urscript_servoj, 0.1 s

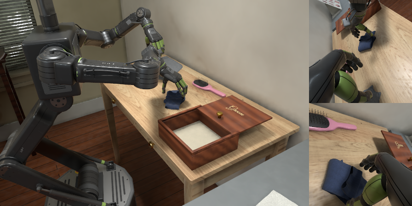R joints 82 14 -94 95 -133 96 -74, 515 -21 61, -1 0 -100, 91 -42 -1, 85, tips 15 -3 124, 21 97 125, 4 97 126, -13 97 122, -27 96 106. L joints 53 51 -29 100 92 -92 -32, 465 243 171, -1 1 -100, -34 94 1, 60, tips 15 -9 124, 21 -84 125, 4 -85 125, -13 -85 122, -28 -87 109. Torso joints 352. Base. Camera 252 -1089 647, 13 85 -51, 98 -18 -6
servoj([1.4338, 0.2462, -1.6353, 1.6542, -2.3244, 1.6691, -1.2897]) # right
rq_move(30) # right
set_thumb([0.015, -0.003, 0.124]) # right
set_index([0.021, 0.097, 0.125]) # right
set_middle([0.004, 0.097, 0.126]) # right
set_ring([-0.013, 0.097, 0.122]) # right
set_little([-0.027, 0.096, 0.106]) # right
servoj([0.9254, 0.8847, -0.5053, 1.7490, 1.6019, -1.6068, -0.5561]) # left
rq_move(95) # left
set_thumb([0.015, -0.009, 0.124]) # left
set_index([0.021, -0.084, 0.125]) # left
set_middle([0.004, -0.085, 0.125]) # left
set_ring([-0.013, -0.085, 0.122]) # left
set_little([-0.028, -0.087, 0.109]) # left
set_torso([0.352])
set_base([0.000, 0.000, 0.0000])

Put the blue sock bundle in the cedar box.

servoj([1.3878, 0.2228, -1.6740, 1.6105, -2.3697, 1.6223, -1.2679]) # right
set_thumb([0.015, -0.003, 0.125]) # right
set_little([-0.027, 0.097, 0.106]) # right
servoj([0.9254, 0.8848, -0.5051, 1.7500, 1.6020, -1.6067, -0.5553]) # left
rq_move(96) # left
set_ring([-0.013, -0.084, 0.121]) # left
